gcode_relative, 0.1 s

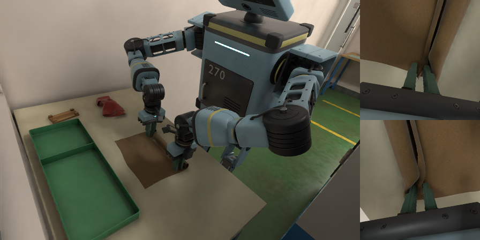R 353 -132 867, 0 0 -100, 100 1 0, 15. L 369 96 867, 3 -1 -100, -100 -1 -3, 15. Base. Camera 790 492 1465, -58 -60 -55, -77 62 15

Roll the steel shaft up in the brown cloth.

T1 G91 G1 X-0.4 Y1.4 Z8.4
T2 G91 G1 X-0.4 Y1.4 Z8.4
